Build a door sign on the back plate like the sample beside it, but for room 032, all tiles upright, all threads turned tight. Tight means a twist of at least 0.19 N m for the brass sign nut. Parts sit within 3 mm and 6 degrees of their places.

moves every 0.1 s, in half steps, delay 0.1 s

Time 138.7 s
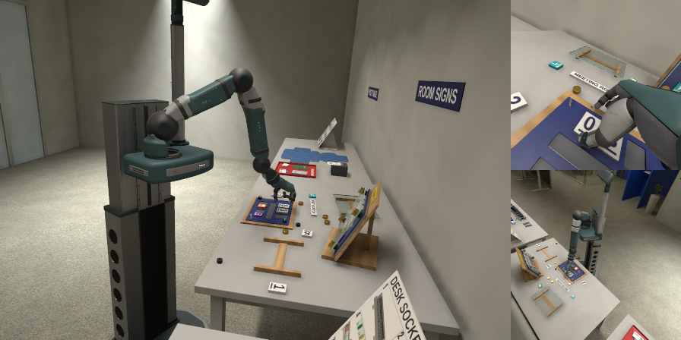C516 R545634614501593538600502491037t516511624i515583625m506543569e490502583

hold
R498494500m500501502
R500492500
R500492500
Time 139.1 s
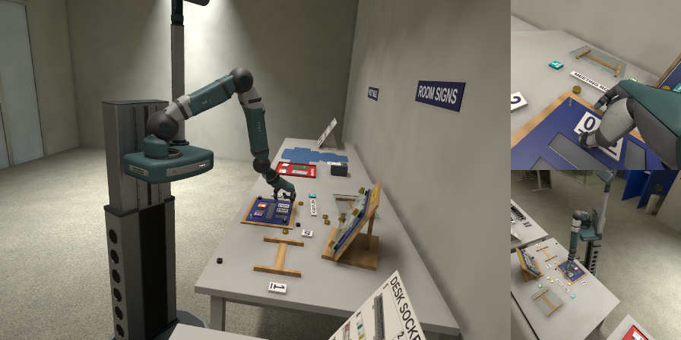C516 R544633614501593538600502491036t515511624i515582625m506544573e490501583

hold
hold
hold
B504500501
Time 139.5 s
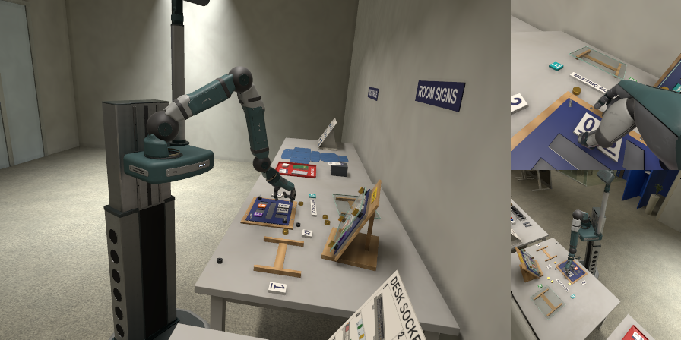C516 R545633614501593538600502491037t515511624i515582625m506544574e489501583

B516500501
B533500501
B546500500
B550500500
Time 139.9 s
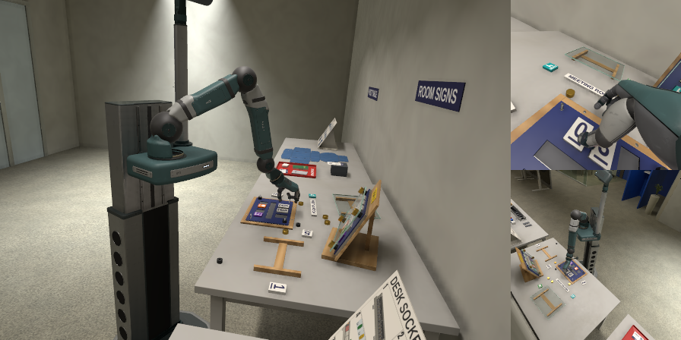C516 R553632608501593538600502492037t515511624i515582625m506544574e498501576

B545500500
B532500500
B515500500
hold
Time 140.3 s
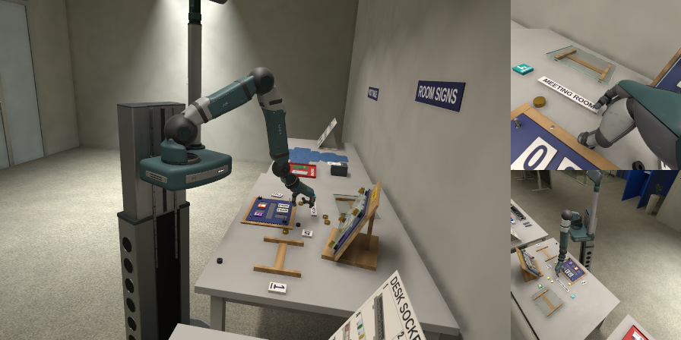C516 R565633599501593538600502492037t515511624i515582625m506544574e509501568

R496498501
hold
hold
hold
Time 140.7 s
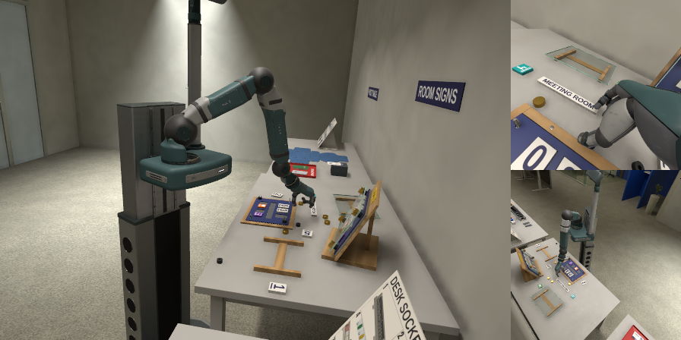C516 R564633599501593538600502492037t515511624i515582625m506544574e509501568

hold
R496500489489488494500t500506500i501494500
R494502477478474486500t500512500i501488500
R492502468468462478500i500489500
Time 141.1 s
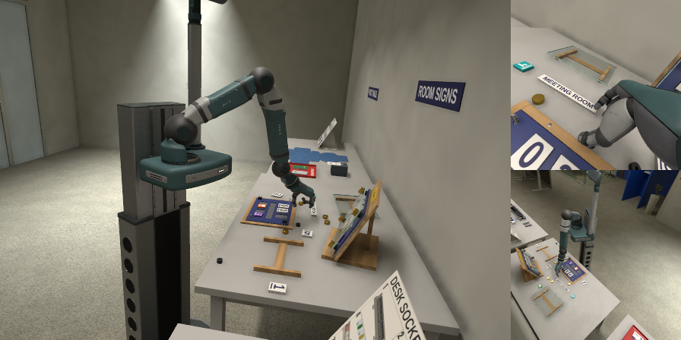C516 R564633597503595531600497500029t515516624i515577626m506544574e509501567

R489502463460456474500t500509499i500491499m500500499
R485502461456454473500t500502500i500497500m500500501
R484504458454452473500t500506499i501491499m500499500
R481506460454454473500t501519495i502479494m500500498
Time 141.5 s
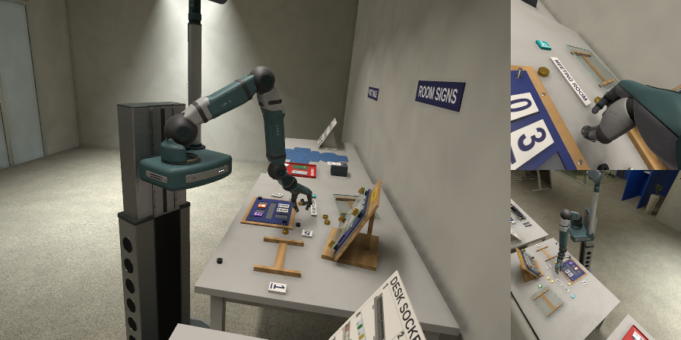C516 R561633588515599505592484535016t515524624i516568625m506543574e510500565

R481506462452454473500t500499500i500502500m500500501
R481506462452454473500m500500501
R481508462450456472500i499513503
R479508461450458472500
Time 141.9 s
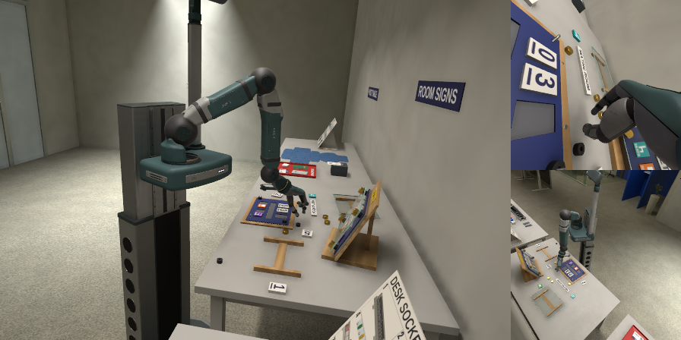C516 R558634579537591481573485567016t515525624i516568625m506543574e511502564

R477508461450460474500
R480508466457466478500
R486506475467474483500
R492504486480486490500
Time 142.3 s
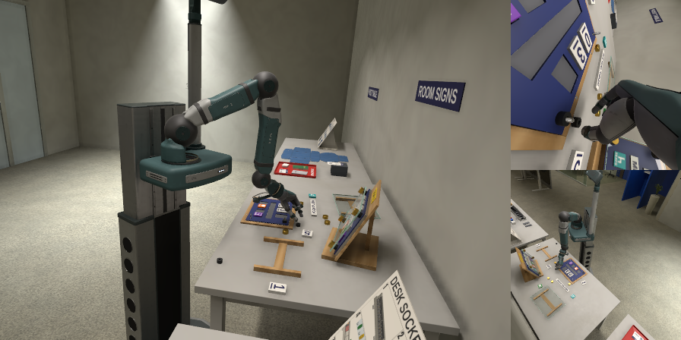C516 R555635572557576467553498585018t515523624i516569625m506543574e513505564

R497502493t500501500
hold
R500500500500500500500
R500500500
R502502498505506507500
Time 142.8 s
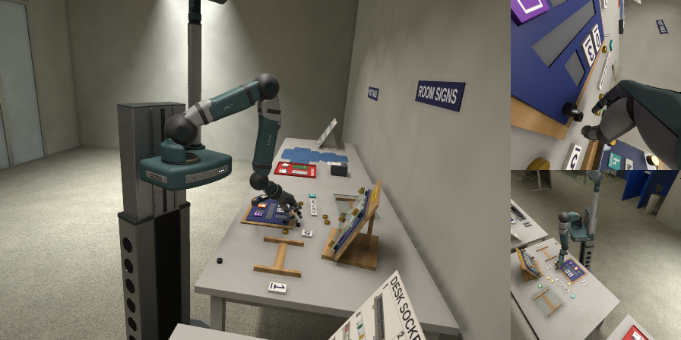C516 R555636572559573466550500587017t515524624i516569625m506543574e514506564

R507506497510512514500
R509510498513516519500
R506516499512518521500
R504524499510512514500
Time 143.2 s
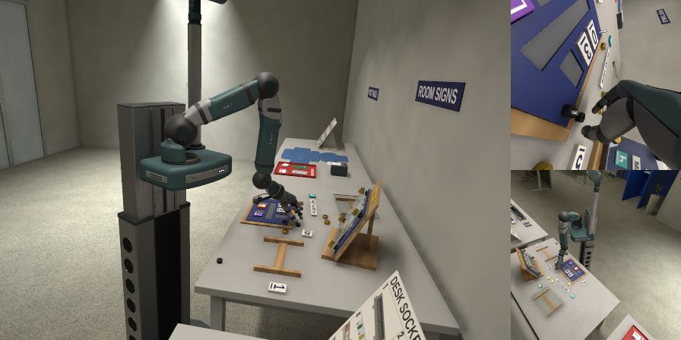C516 R556638571549581466557500582017t515524624i516569625m506543574e513505562

R502526500
R500520500
R500506500500500500500
R498502500
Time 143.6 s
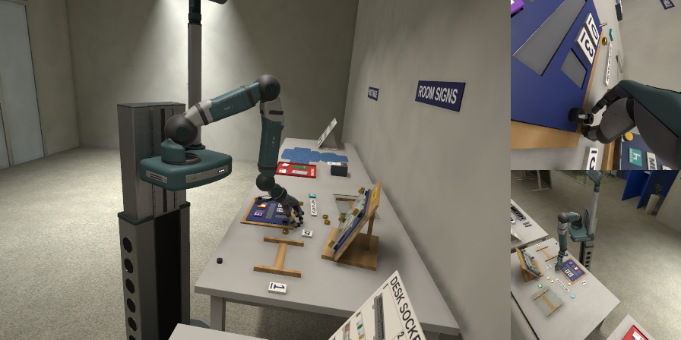C516 R556642571544584467560500580017t515524624i515569625m506543574e515507563

hold
Rt500504500i500496500
hold
Ri500495500
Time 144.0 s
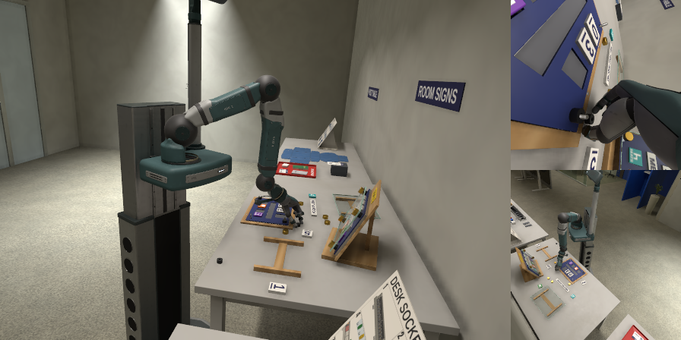C516 R556642571544584467560500580014t515526624i515568626m506543574e515507563

Rt500504500i500494500
Ri500494500
Rt500503501i501493500
Rt500503500i501492499
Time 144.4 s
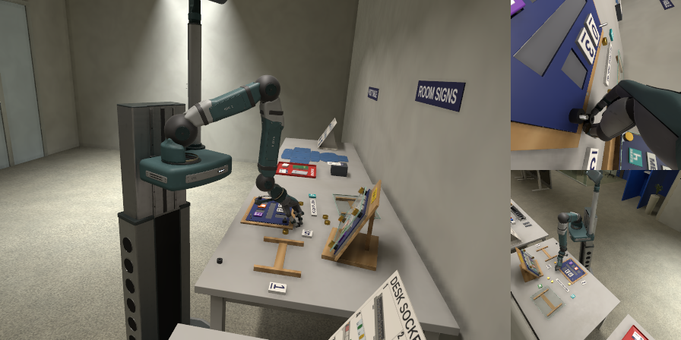C516 R556642571544584467560500580008t515530624i515564626m506543574e515507563

Rt500504500i501492499
R498502498t501501499i501495499
Rt501505498i501494498m500500499
Rt501509498i502490497m500500497
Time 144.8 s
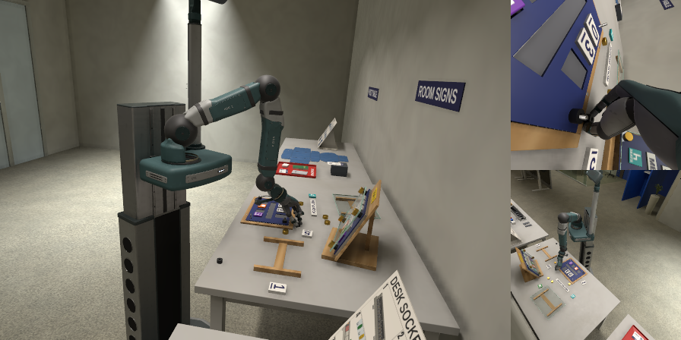C516 R556642571544584467560500580006t515531624i515560626m506543574e515507563

Rt501512497i502489496
R500500502m500500497
R501486515500496502500i502488496m500500497
R505472536500492500500m500500497
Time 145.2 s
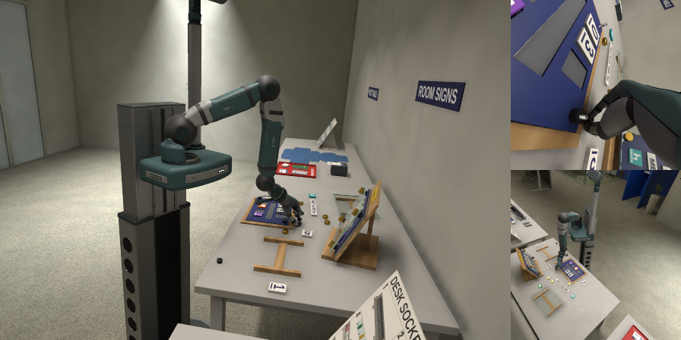C516 R556641572544584467560500580004t515532624i516559625m507544570e514506563

R510472567500486500500t500507498i501492498m500500497
R513480594500480500500t500504499i501495499m500500497
R510484610500478500500t500505499m500500497
R505484613500478500500
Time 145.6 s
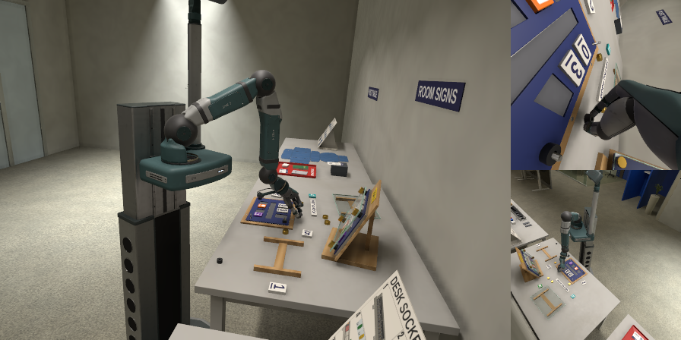C516 R559636589547584473549500587005t515531624i516560626m507544567e509503571

R499484614502478500500
R493486613502478500500
R486486613500478500500m500500501
R483486611500478500500i500494498
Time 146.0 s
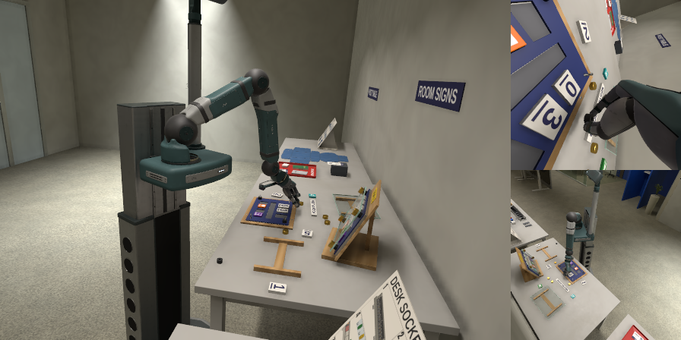C516 R558633612551584480535500593005t515531624i516560626m507544566e503502581

R480488596502482500500
R481492578502486500500
R487496546
hold
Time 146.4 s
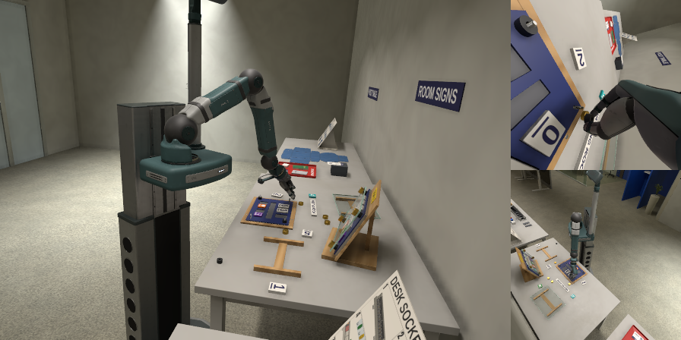C516 R555631628553584486526500597005t515531625i516560626m507544567e499503587

hold
hold
hold
R487502506500496500500
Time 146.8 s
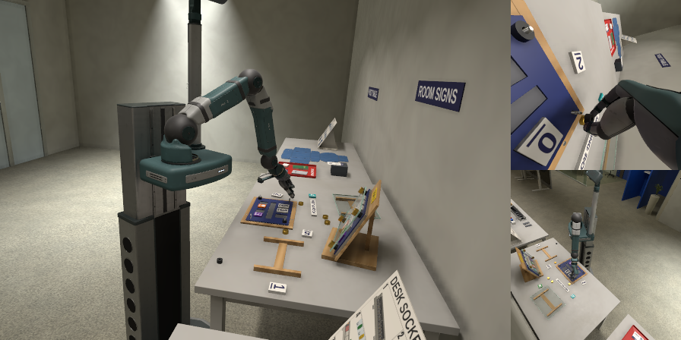C516 R555631628553584486526500597005t515531625i516560626m507544567e499503587

R476504508500494498500
R478506506
R489508504500498500500
R498510502
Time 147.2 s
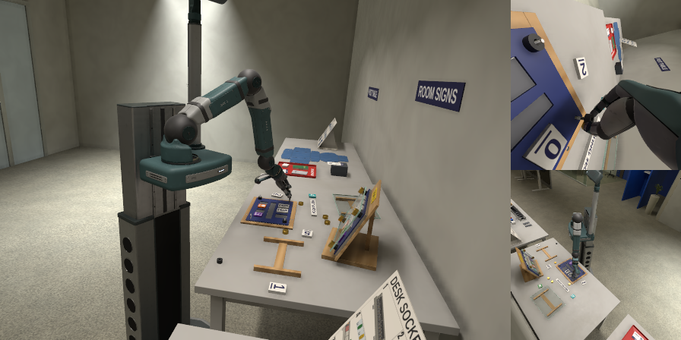C516 R551633629554584487523500597005t515531625i516560626m507544567e498503589

R500510500
R500506500
Rt501507498
R500504500t502508498i501493498m500501499
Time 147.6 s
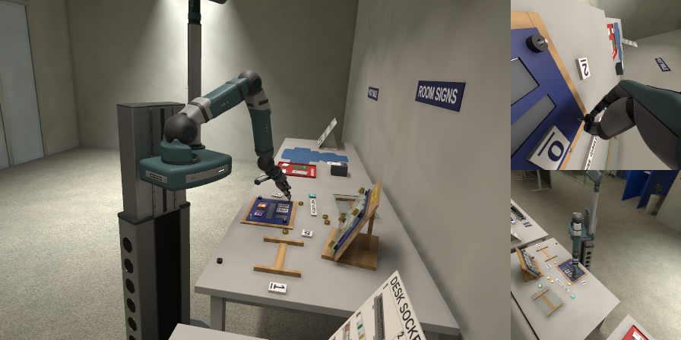C516 R551634630554584488523500597005t514531624i516560626m507544567e498504589

Rt502509498i501492498m500501498
Rt502510497i502490497
R502504498t502511497i502489497m500500498
Rm500500498
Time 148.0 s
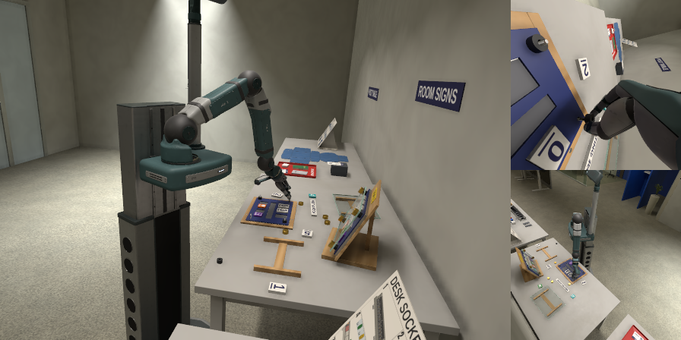C516 R551634630554584488523500597005t515532624i516560626m507545565e498504589

hold
R502504500
R502504502
R500504502
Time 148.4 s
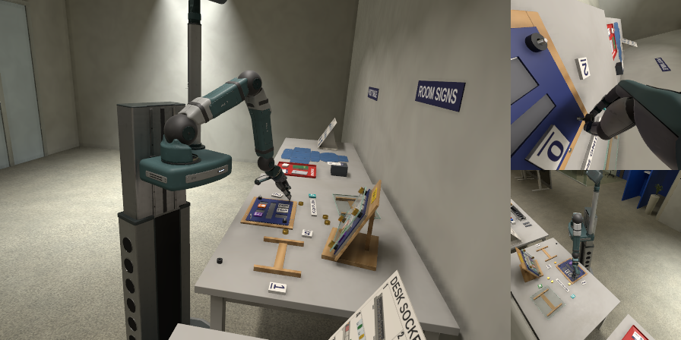C516 R552634630554584488523500597005t515532624i516559626m507545563e498504589

R498504502
R496504501
R496504499
R496502497
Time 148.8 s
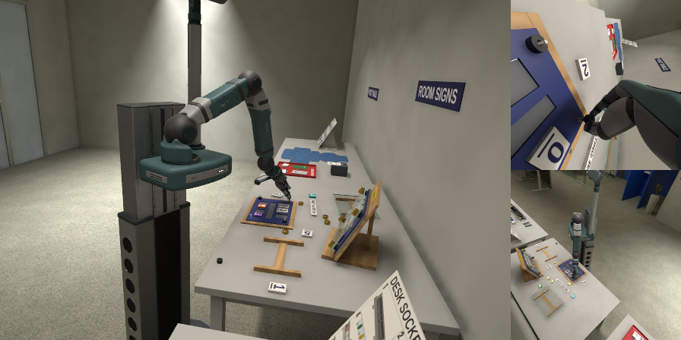C516 R551634630553584488523500597005t514532624i516560626m507545563e498504589

R499502496
R501502494
R503502496
hold
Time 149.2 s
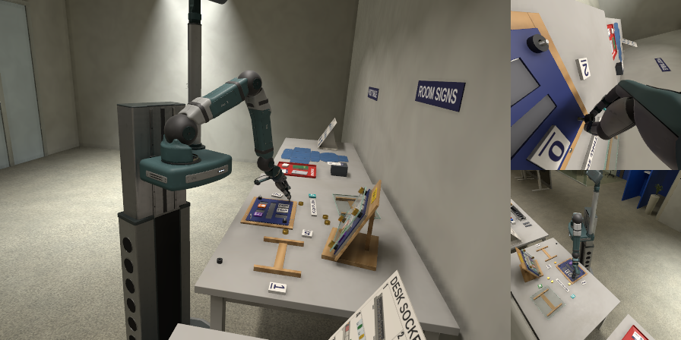C516 R551634629554583488523500597005t514532624i516560626m507545563e498504589

hold
R500504500
Rt503510497
hold
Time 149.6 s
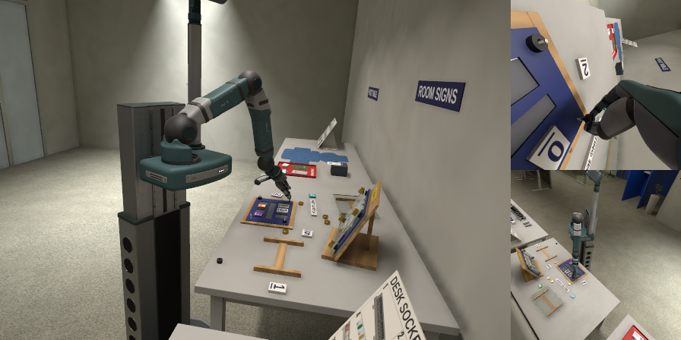C516 R551634630554584488523500597005t515532624i516560626m507545563e498504589

hold
R502504498
R503504496
R504504499
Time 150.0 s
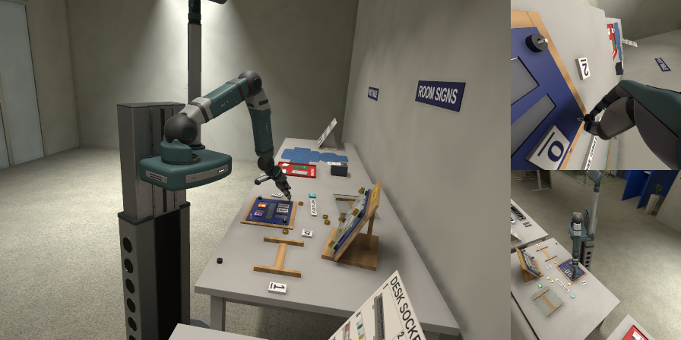C516 R552634629554583487523500597005t515533624i516560626m507545563e499504589

R504504501
R501504504
R497504504
R495504503500498500500
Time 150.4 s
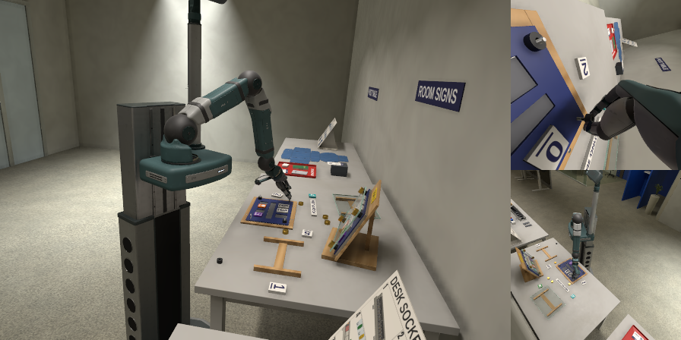C516 R552634630554584488523500597005t515532624i516559626m507545563e498504589

R494504501
R494502497
R495502495
R499502494
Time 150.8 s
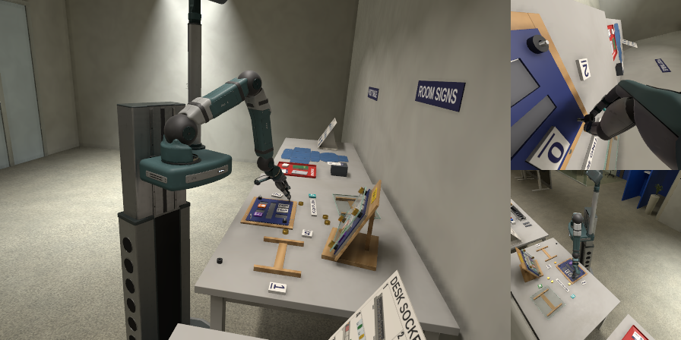C516 R551634630554583488522500597005t515532624i516560626m507545563e498504589

R502502492500502502500
R503502494
R505504497
R502504500
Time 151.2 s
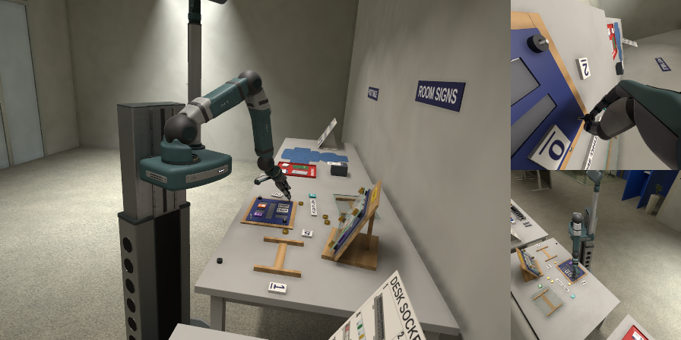C516 R551634629553584487523500597005t515532624i516560626m507545563e498504589

R500504502
hold
hold
R498500500
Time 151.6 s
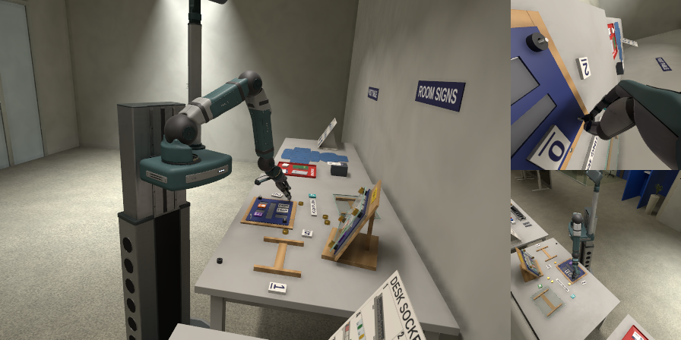C516 R551634629553584487523500597005t516532624i516560626m507545563e499504589

hold
R498502500
R498510500
R498518500
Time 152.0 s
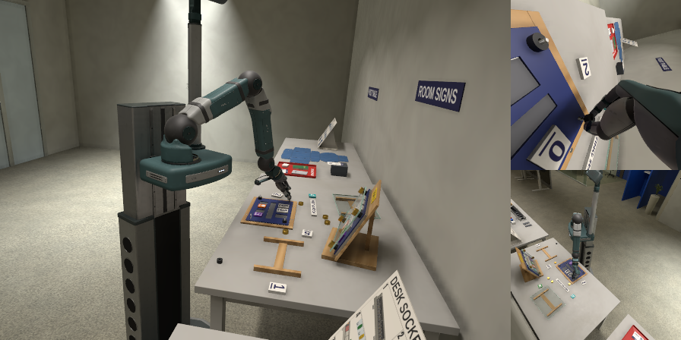C516 R551635629553584487523500597005t515532624i516560626m507545563e499505589

R498524500
R498524502
R498516502t504510498i501488496
hold
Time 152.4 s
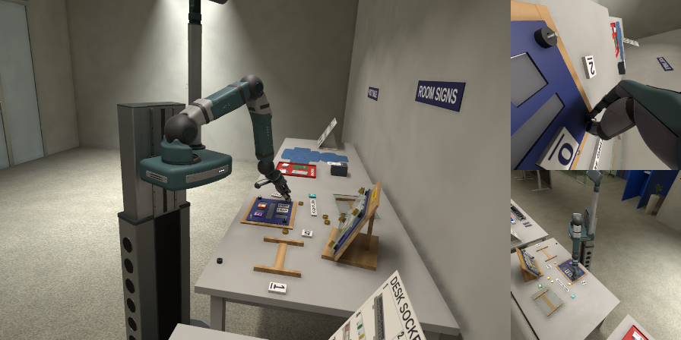C516 R552639630553584487523500597005t515532624i516559626m507545563e500508590

hold
hold
hold
Rt502505498i501495498
Rt500499500i500499500
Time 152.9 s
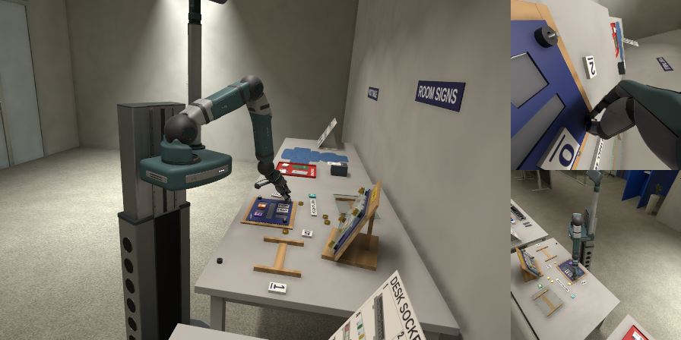C516 R552639630553584488523500597005t515532625i516559626m507545563e500508590

Rt500498500i500502500
Rt500496500i499504500
Rt500493500i499510500m500500502
Rt501493500i500511500m500499505
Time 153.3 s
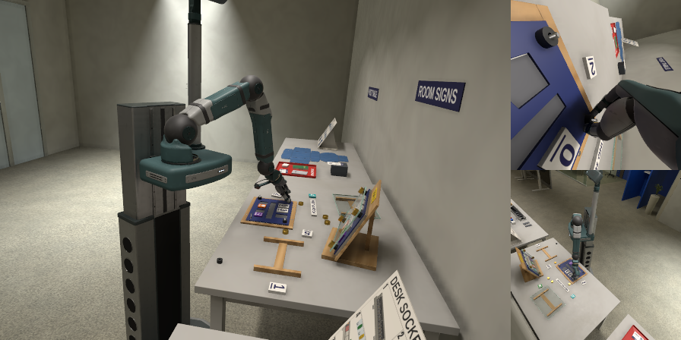C516 R551639630553584487523500597010t515528624i515561626m507545563e500508591

Rt501494500i500510500m500499504
Ri500502500m499499507
Rt502497500i500498500m499500506
Rm500500505
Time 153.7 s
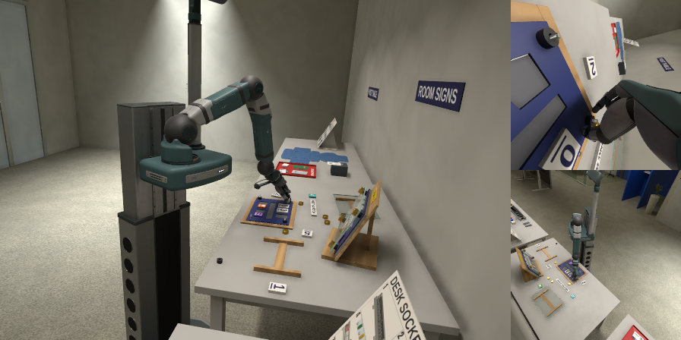C516 R551639630553584487523500597019t514523624i515571626m506543570e500508591

R498492500
R498478500m500500502
R500468500t501502500
R500466500t500504500
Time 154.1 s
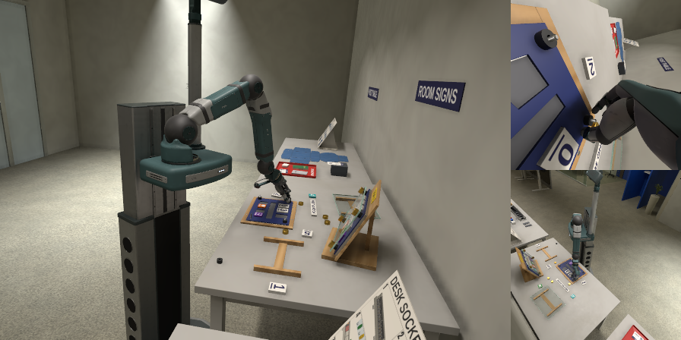C516 R551636630553584487523500597020t516521624i515569626m506543574e499505590

R500474500
Rt499502500
hold
hold
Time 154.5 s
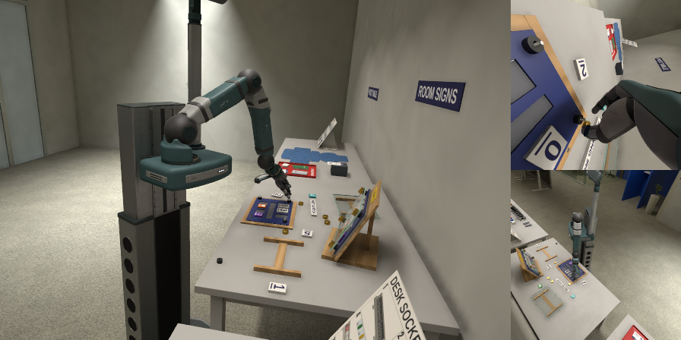C516 R551632630553584487523500597016t515525624i515569626m506543574e498503589

R500490498
R500482498
R500484500
hold
